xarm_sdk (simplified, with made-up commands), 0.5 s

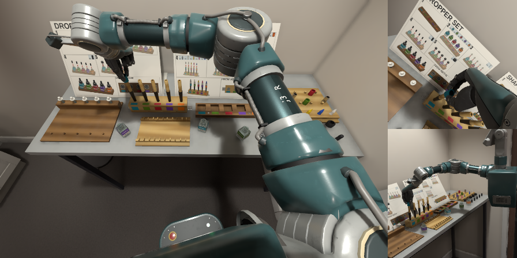R 639 111 177, 0 1 -100, 99 -13 0, 12, tips 15 34 124, 23 60 125, 6 61 125, -10 42 56, -22 42 51. Base. Camera 123 -19 533, 53 -14 -83, -25 -97 0
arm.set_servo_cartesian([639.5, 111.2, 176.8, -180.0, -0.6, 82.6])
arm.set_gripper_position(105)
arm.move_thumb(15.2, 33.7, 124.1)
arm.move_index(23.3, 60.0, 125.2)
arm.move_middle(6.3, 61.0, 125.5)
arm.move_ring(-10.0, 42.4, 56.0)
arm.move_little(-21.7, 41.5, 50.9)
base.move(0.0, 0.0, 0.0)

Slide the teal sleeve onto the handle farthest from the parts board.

arm.set_servo_cartesian([639.3, 110.5, 145.0, -180.0, -0.6, 82.6])
arm.set_gripper_position(0)
arm.move_thumb(15.2, 47.7, 120.1)
arm.move_index(21.9, 52.3, 122.6)
arm.move_middle(6.3, 53.0, 122.5)
arm.move_ring(-10.0, 43.1, 55.9)
arm.move_little(-21.1, 40.7, 51.6)
base.move(0.1, 0.1, 0.0)
